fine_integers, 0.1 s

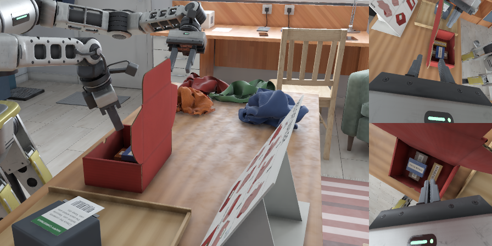R 395 -191 159, 26 29 -92, 38 -91 -18, 3. L 540 40 248, -20 -74 -64, -97 25 1, 41. Base. Camera 579 -1168 534, -2 93 -35, 100 2 1
39493,-19110,15851,-28116,-5249,-4584,267,54019,4036,24769,14471,-18684,6667,4064,0,0,0

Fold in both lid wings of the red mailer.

39059,-21513,16204,-26986,-7099,-5372,634,54016,4071,24724,14524,-18673,6659,4064,-3,-5,-2
